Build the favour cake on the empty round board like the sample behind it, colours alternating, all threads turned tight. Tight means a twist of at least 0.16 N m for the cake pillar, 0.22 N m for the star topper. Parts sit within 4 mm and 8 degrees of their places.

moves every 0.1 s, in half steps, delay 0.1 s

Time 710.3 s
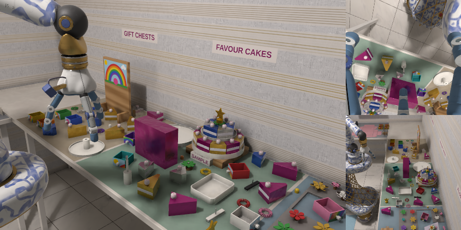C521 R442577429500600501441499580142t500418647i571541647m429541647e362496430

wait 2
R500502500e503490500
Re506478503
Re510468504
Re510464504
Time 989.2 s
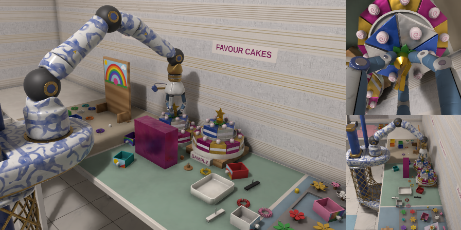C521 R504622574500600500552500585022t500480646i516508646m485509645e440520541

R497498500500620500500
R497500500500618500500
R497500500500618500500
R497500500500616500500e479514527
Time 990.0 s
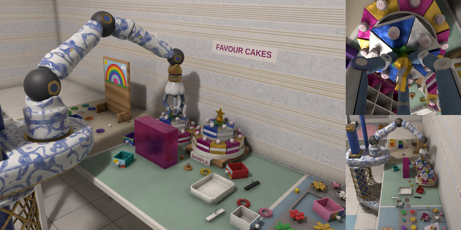C521 R504622574500600500577500436022t500481646i515510646m484510646e433526551

R496500502500618500500
R496500502500620500500e482526527
R497500503500618500500
R499500501499616501500
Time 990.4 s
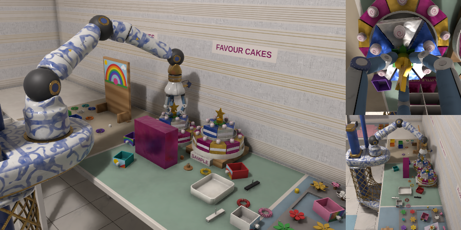C521 R504622574500600500513500401022t500481646i516510646m485510645e431529555

R499500501499614501500
R499500501500598500500
R499500501499574499500
R499500501500542500500
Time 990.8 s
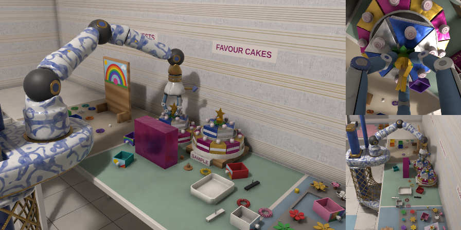C521 R504622574500600500443500418022t500481646i516510646m485510645e429533558

hold
R499500501500502500500
Rt500509496i485493492m512487492
hold
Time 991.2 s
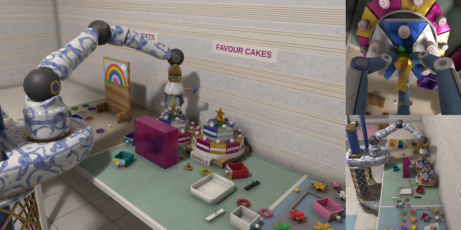C521 R504622574500600500433500426022t500481646i516510646m485510645e428534559

Rt500507497i489495494m510491494
R499498501t500503499i496498498m504497498
R499496501500494500500t500499500i501500500m500501500
R499494501500474500500i501500500m499501500
R499494501501446501500t500498500i501501500m498501500e503492494
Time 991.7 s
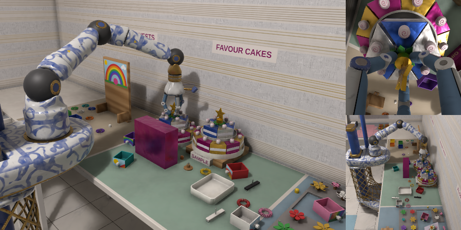C521 R504622574500600500433500425024t500480646i517510646m484511646e428534559

R500494500501416501500t500498500i501501500m498501500
R500496500500394500500t500496500i503502500m496502500
R500496500500384500500t500496500i505501499m495501500
R500498500500382500500i504501500m496501501
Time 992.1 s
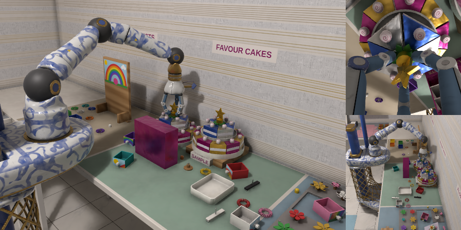C521 R503621574500600500493500400032t500476646i520513646m481513646e430530556

R500500500500384500500t500498500m497501501e511482483
R500500500500384500500
R500498500500384500500m499500500
R501498499501382501500m499500500
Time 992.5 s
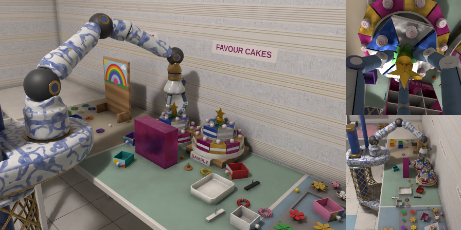C521 R504621574500600500569500428037t500474646i524514646m477514647e432525552

R500500500501382501500
R500500500500382500500e514486480
R500498500500382500500
R500498500500384500500
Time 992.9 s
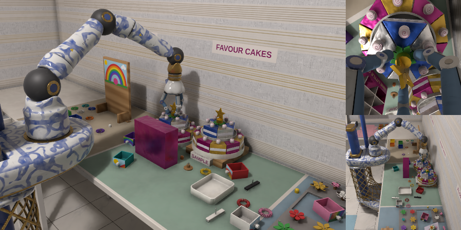C521 R504621574500600500600500504038t500473646i524514646m477514647e436522547

R500500500500384500500
R499502501500384500500t500502500i498499500m502499500
R500504500500384500500i497498499m503498499
R500504500500384500500t500506498i491495497m509495497e517494480
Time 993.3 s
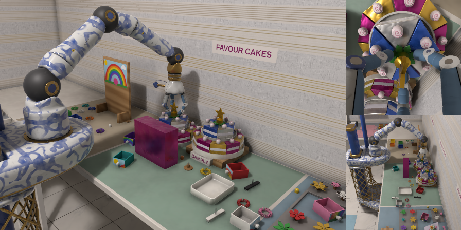C521 R504621574500600500563500578036t500474646i523513646m478513647e440520541

R500504500500384500500t500501500i499499500m501499500
R500502500500386500500t500504499i494497498m506497498
R500500500500406500500t500498502i503502502m497502502
R500500500499428501500t500497501i500500501m500500501
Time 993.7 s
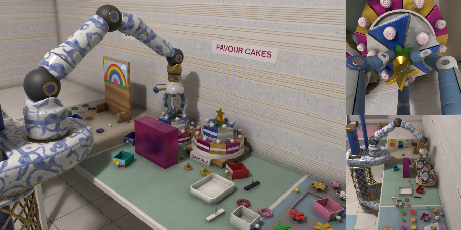C521 R504622574500600500487500599026t500477646i518510645m483510645e443518537

R499500501499460501500i499499502m501499502
R500500500500486500500t500499500i497498501m503498501
Rt500501500i500499500m501500500
Rt500508498i494496497m507496497
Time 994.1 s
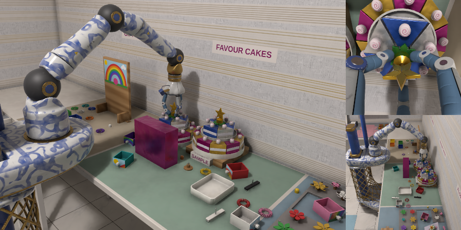C521 R504622574500600500462500593028t500474647i517510647m483510647e444518536

Rt500513496i488493493m513493493
Rt500514494i484491491m516491491
Rt500512495
R500498500500504500500m514491492
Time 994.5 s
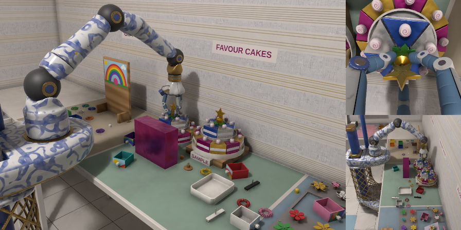C521 R504622574500600500462500593021t500479646i515509645m486510646e444519536

R500498500500524500500
R500498500500550500500m513490492
R499498499500576500500t500507497i491495495m508493495
R499498499500596500500e481506526
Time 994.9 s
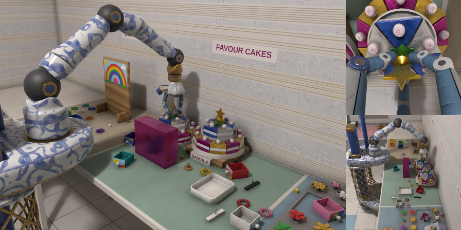C521 R504622574500600500494500600021t500479646i515509645m485509646e443519538

R497500500500606500500t500508497i490494495m510493495
R497500500500608500500t500510496i489493494m512492493
R499500499500610500500t500511495i488492493m514491492
R497500500500606500500t500511495i488491493m515490491
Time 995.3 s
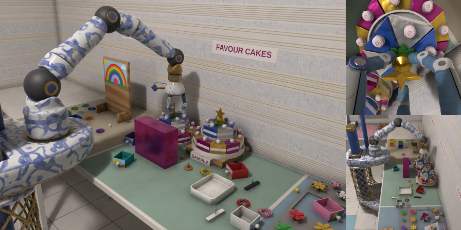C521 R504622574500600500565500576021t500479646i514509645m485510646e439521543

R497500500500608500500
R497500500500608500500
R496500502500608500500e481514526
R496500502500608500500
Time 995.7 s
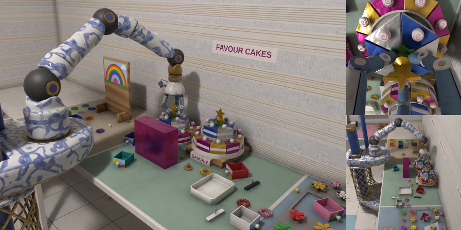C521 R504622574500600500598500517021t500480646i514509645m485510646e437522546

R496500502500608500500
R496500502500606500500
R494500503500594500500
R496500504500580500500
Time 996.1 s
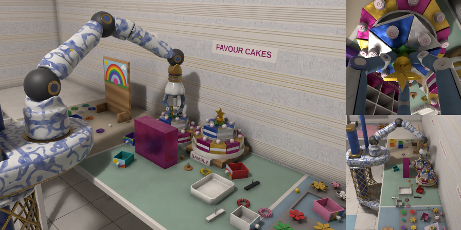C521 R504622574500600500583500444021t500480645i515509645m485511646e434525551

R496502504500564500500
R499502504500548500500i485491492m513487492e490512513
R499500504500526500500
R499500504500510500500i484493492m512486492
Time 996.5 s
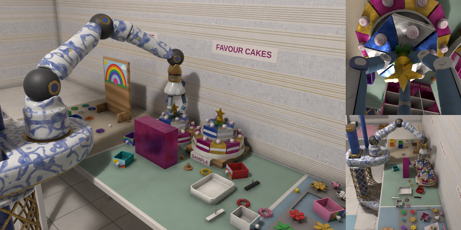C521 R504622573500600499553500416022t500480645i516508646m487512646e432528553

hold
hold
R499502504501516501500t500516492i476489485m519481485
R499502504500532500500t500521489i470486480m525478480
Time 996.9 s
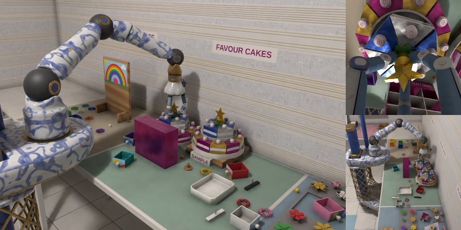C521 R504622573500600500548500412021t500480645i516508646m487512646e432528554

R499500504500540500500i470485479m525478479
R499500504500542500500t500521489
R499500504501542499500i469486478m524478479
R499500504501540499500i469486479
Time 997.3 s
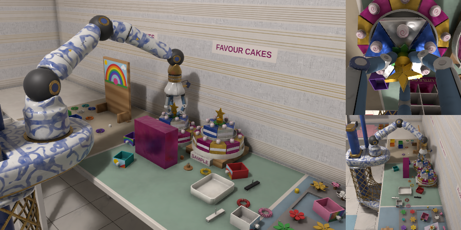C521 R504622574500600500521500402021t500481645i517508645m487511645e430529555

R502500504500540500500i469487480m524477480
R502500504500538500500
R500500503500524500500i467489479m523476480
R497500503500510500500i468491479m523474479
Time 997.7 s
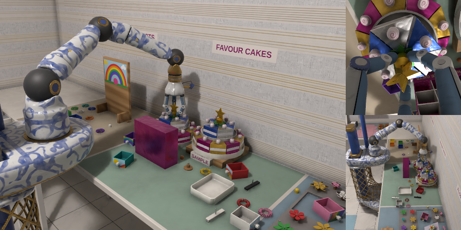C521 R504622574500600500498500400020t500481645i517505645m488513645e430530556

hold
Ri467493479m522473479
R497500503501502501500
R497500503501516501500
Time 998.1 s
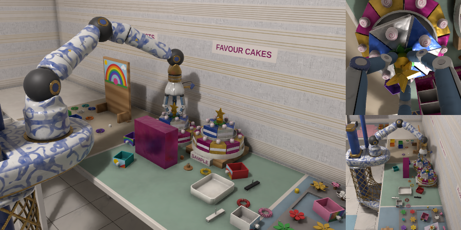C521 R504622574500600500496500400020t500481645i516506645m488513645e430530556

R497500503500532500500i466494479m522472479
R497500503500542500500e492514511
R497500503500544500500
R497500503500542500500t501520489i465497479m521471478
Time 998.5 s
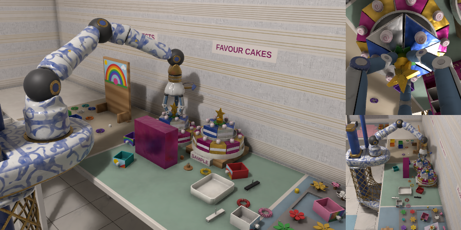C521 R504622574500600500473500404020t500481645i516505645m488513645e429532557

R497500503500542500500
R497500503500544500500t501520489i465499479m520469478
R497500503500544500500
R497500503500544500500t501520489i464502480m518467479
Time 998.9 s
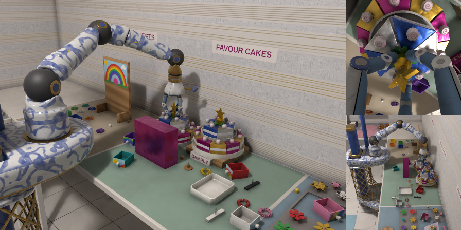C521 R504622574500600500443500418020t500482645i517502644m490515645e428534559

R497500503500542500500t501520489i464504480m516465478
R497500503500528500500
Rt501520489i463506480m515463478
Rt501520489
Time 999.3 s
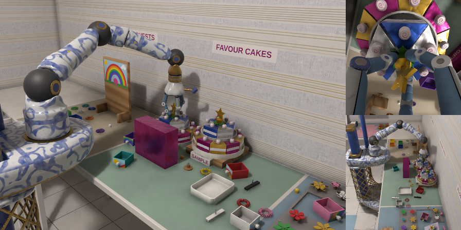C521 R504622574500600500429500430020t500482645i517502644m491516645e428535560

Rt502520489
Rt502521488i464506480
R496500504500490500500t502521488
R496498504500478500500t501516492i471503486m513470484
R497498503501482501500t500505498i490499496m506490496
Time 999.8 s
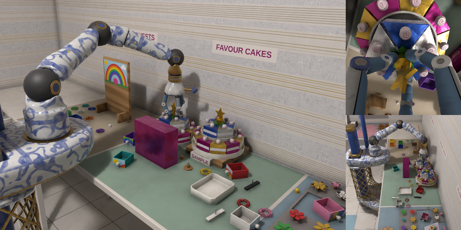C521 R504622574500600500432500426020t500482645i517502644m490515645e428535559

R497498503t500499500i501500500m500501500
R497498503500500500500t500498500i501501500m499501500
R497498503t500498500i500502500m498500500
Rt500498500i500502500m498500500
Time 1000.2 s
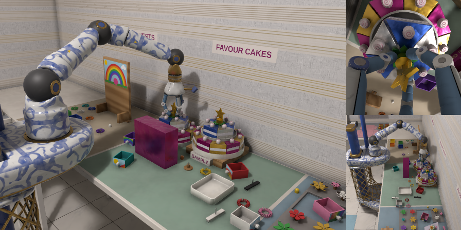C521 R504622574500600500436500423025t500480645i520502645m489518645e428534559

Rt500494500i503506500m492502500
Rt500494501i506508500m489500501
Rt500495501i505512500m490498501
R500496500t500497501i503508501m493497501
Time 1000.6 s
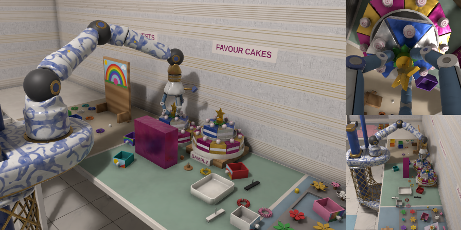C521 R503622574500600500436500423036t500474646i525509645m481518646e428534559

R501480499i500504501
R501458499m497499501
R499434499e491476492
R497418497t500499500m499500500e486468489
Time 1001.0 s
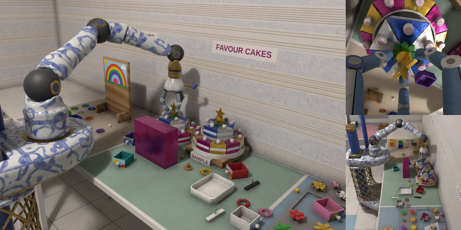C521 R504616574500600500436500423042t500472646i526515646m476515647e427532558

R483414486e476456485
R464422471
R447442460
R444462457
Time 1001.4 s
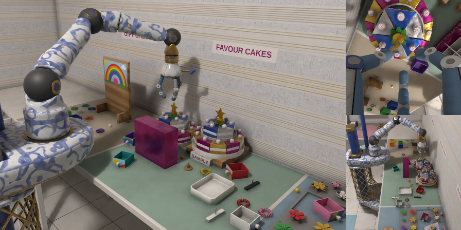C521 R497598569501600501436501423042t500471646i526515647m475515647e418520554

R454476464
R467484474
R483492486
hold
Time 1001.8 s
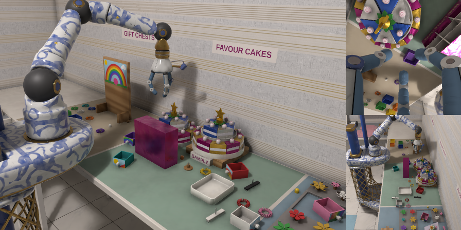C521 R490594563501600500436501423042t500471646i526515647m475515647e412513551

hold
hold
hold
hold
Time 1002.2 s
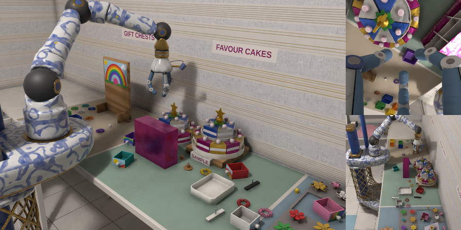C521 R490595563500600500436500423042t500471646i526515647m475515647e412513551

hold
hold
hold
hold
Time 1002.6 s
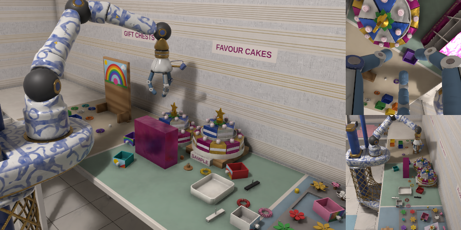C521 R490595563500600500436500423042t500471646i526515647m475515647e412513551

hold
hold
hold
hold
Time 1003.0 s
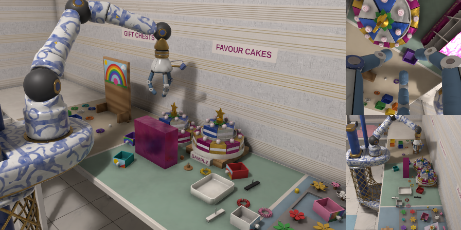C521 R490595563500600500436500423042t500471646i526515647m475515647e412513551

done
